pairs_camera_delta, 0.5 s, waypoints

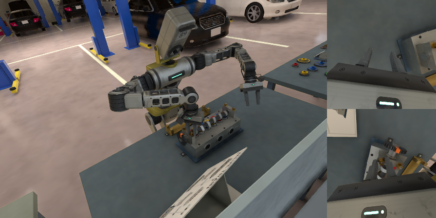R 137 112 857, 13 81 57, -90 -15 42, 22. L 518 -34 1027, 15 99 9, -99 14 4, 50. Base. Camera 758, -14 -81 -57

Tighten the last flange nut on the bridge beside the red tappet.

R: position x=+0 y=+0 z=+0 rotation rx=-8.2 ry=-49.3 rz=-35.0 | L: position x=+0 y=+0 z=+0
